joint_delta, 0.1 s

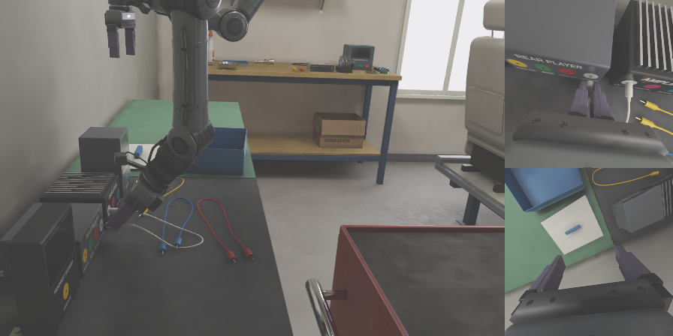R joints 28 -11 -29 84 11 -114 21, 515 3 375, 0 0 -100, 0 100 0, 94. L joints 26 55 -115 73 36 -31 -75, 314 473 50, 63 18 -76, 27 -96 0, 11. Torso joints 784. Base. Camera -149 1301 511, 17 -93 -33, -98 -20 4

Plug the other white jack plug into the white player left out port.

R500500500499500500500500 L502501501500499500500489 B500500500
